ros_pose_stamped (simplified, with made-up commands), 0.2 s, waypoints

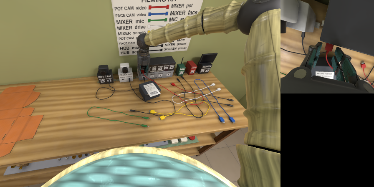R 811 16 114, 4 0 -100, 21 -98 1, 42. Base. Head 3 48. Camera 129 4 637, 67 3 -75, 5 -100 0
pose: {position: {x: 0.8112, y: 0.0159, z: 0.1140}, orientation: {x: 0.994, y: 0.104, z: 0.018, w: 0.002}}
gripper: {position: 0.0420}
base: {forward: 0.0000, left: 0.0000, turn_left: 0.000}
head: {pan: 0.051, tilt: 0.841}

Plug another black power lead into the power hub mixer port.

pose: {position: {x: 0.8039, y: 0.0050, z: 0.1313}, orientation: {x: 0.994, y: 0.104, z: 0.015, w: 0.001}}
head: {pan: 0.050, tilt: 0.838}
